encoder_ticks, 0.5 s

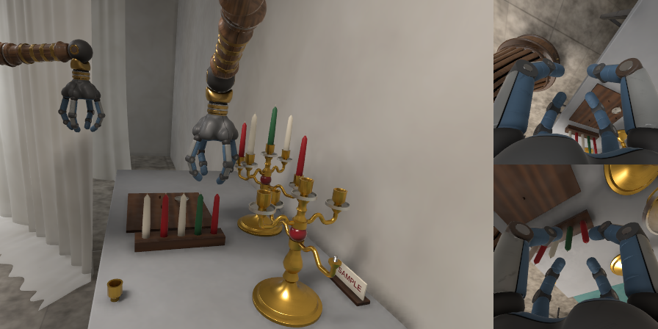R joints 47 92 -116 104 85 -64 154, 647 -254 213, 0 0 -100, -11 -99 0, 68, tips 0 -43 179, 43 0 178, 0 44 179, -43 0 179. L joints 84 66 -100 132 66 -98 -83, 471 360 258, 0 0 -100, 66 75 0, 59, tips 0 40 179, 39 0 179, 0 -39 179, -39 0 179. Torso joints 466. Camera 93 -936 468, 69 68 -24, 71 -69 11
2585,3098,723,3236,3019,1322,3799,68,0,-43,179,43,0,178,0,44,179,-43,0,179,3003,2805,911,3549,2797,931,1103,59,0,40,179,39,0,179,0,-39,179,-39,0,179,466

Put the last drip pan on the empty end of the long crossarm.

2429,3026,713,3117,2996,1335,3815,68,0,-43,179,43,0,178,0,44,179,-44,1,178,3004,2805,912,3550,2798,931,1103,59,0,41,179,39,0,179,0,-39,179,-39,0,179,465
